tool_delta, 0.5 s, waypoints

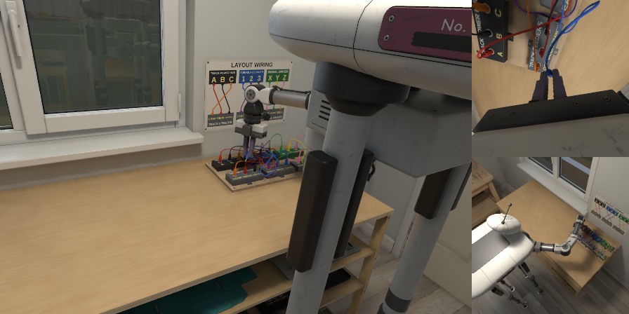R 80 475 1091, -4 100 -7, 87 0 -49, 11. Base. Camera 616, 3 41 91, 100 -7 0

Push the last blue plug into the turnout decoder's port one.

R646442497500563501490 B500500500
